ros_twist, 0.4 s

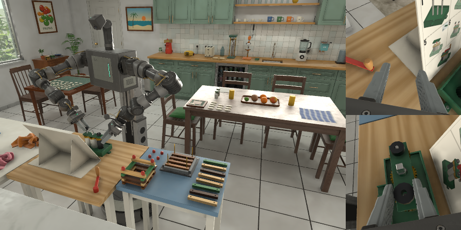R 370 64 167, -20 68 -71, 96 29 0, 29. L 441 353 206, 58 -41 -70, -58 -81 0, 41. Base. Camera 1134 1396 880, -73 -56 -40, -61 79 -1

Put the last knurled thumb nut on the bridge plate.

right_twist: {linear: {x: -0.002, y: 0.000, z: -0.041}, angular: {x: 0.00, y: -0.02, z: 0.00}}
right_gripper: {position: 0.000}
left_twist: {linear: {x: 0.000, y: 0.000, z: 0.000}, angular: {x: 0.00, y: 0.00, z: 0.00}}
left_gripper: {position: 0.041}
cmd_vel: {linear: {x: 0.000, y: 0.000}, angular: {z: 0.000}}
